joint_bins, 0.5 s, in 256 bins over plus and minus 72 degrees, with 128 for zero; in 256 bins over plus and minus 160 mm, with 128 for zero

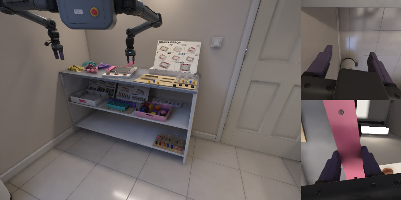R joints 74 42 -102 105 -71 -17 160, 410 -205 932, 0 0 -100, 15 99 0, 43. L joints 88 89 -112 121 -69 -12 87, 301 450 991, 0 0 -100, -53 -85 0, 76. Torso joints 712. Base. Camera -1108 -375 1239, 90 -2 -44, -2 -100 1

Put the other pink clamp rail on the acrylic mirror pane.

123 125 126 122 133 124 125 90 128 128 128 128 128 128 128 207 128 128 128 128
